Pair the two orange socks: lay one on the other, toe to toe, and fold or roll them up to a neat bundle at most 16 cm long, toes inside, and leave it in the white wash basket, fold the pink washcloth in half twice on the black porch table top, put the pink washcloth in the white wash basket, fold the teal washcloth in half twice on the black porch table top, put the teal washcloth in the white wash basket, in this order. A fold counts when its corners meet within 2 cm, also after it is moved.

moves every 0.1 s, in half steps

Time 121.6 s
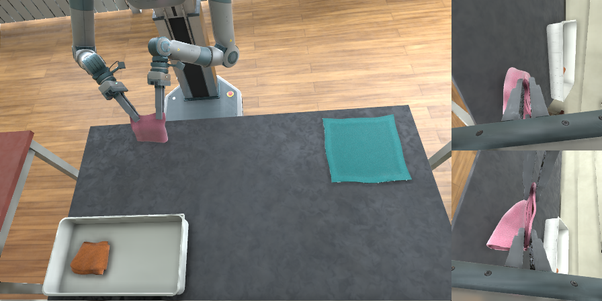C562 R387724405554554436502422437011e303727510 L408724405489562423500422437011e472736497

R499402398515512509500e527462316 L507402400517494497500
R499404396515512509500e526446318 L507404398515494496500
R499404396515510509500e529434326 L507404398515494496500
R499404394515510509500e540428334 L507404396515494496500
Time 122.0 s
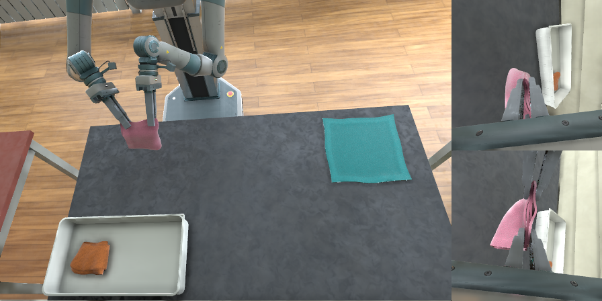C562 R387708387548561438501428430011e308721481 L408708388492569428500428431011e460726474

R500408401515510509500e543424351 L508408402515494496500
R500434429509508508500e532442394 L508434430
R500462464
hold
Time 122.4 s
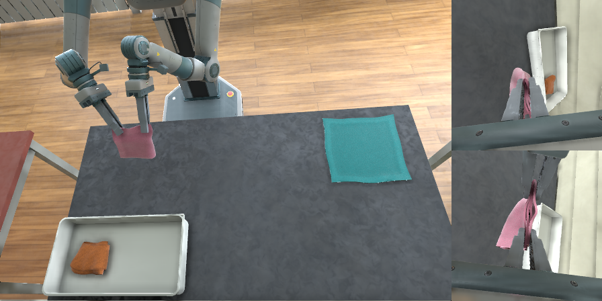C562 R387699376544566440501432427011e313711462 L409699377494573432500432427011e454714458

L506494501
hold
R498500498
hold
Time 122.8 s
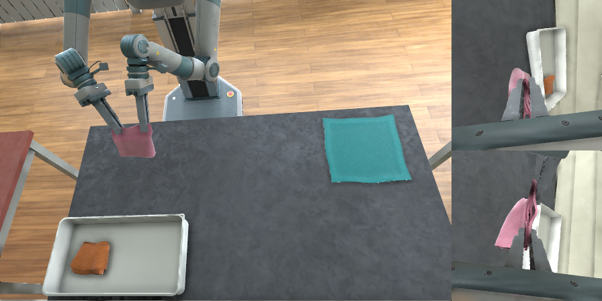C562 R387698376544566439501432427011e313711462 L408698377494573432500432427011e454714458

hold
hold
B502500500
B509502500
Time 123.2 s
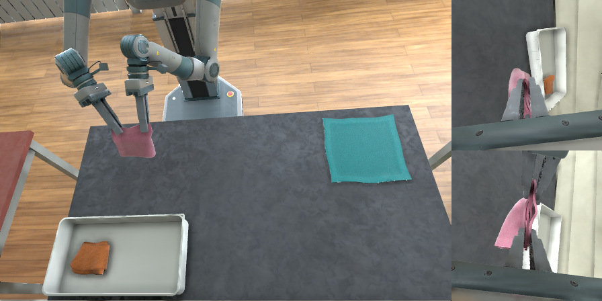C562 R387698376544566439501432427011e313711461 L409698376494573432500432427011e454714458

B520504500
B531506499
B540508499
B547509500
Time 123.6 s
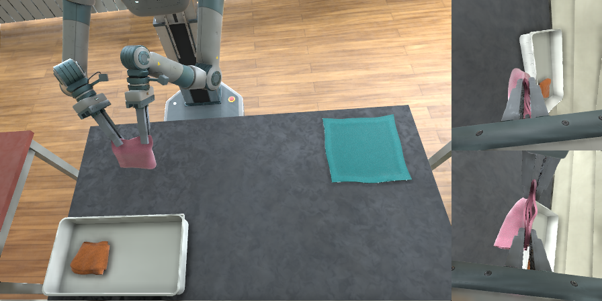C562 R390698362544566439501432427011e316711450 L411698363494573432500432427011e456714446

B551510500
B553510500
B553510499
B550510499
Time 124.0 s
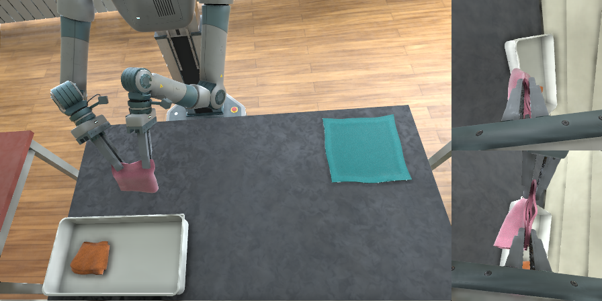C562 R394698340544566439501432427011e320711428 L415698340493573432500432427011e460714425

B545509499
B538507500
B529505500
B519504500
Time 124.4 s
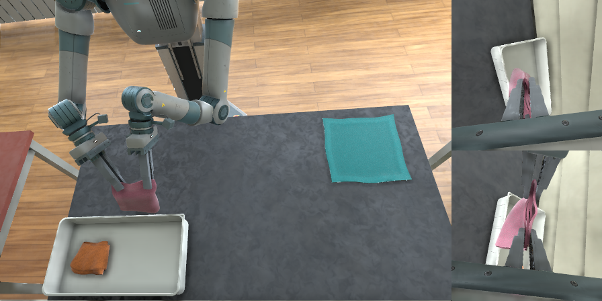C562 R397698325544566439501432427011e323711412 L418698325493573432500432427011e463714408

B509502500
hold
hold
hold
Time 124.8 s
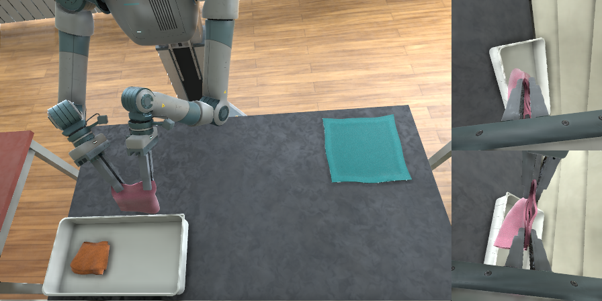C562 R397698325544566439501432427011e324711410 L418697325493573432500432427011e464714406

hold
hold
hold
hold
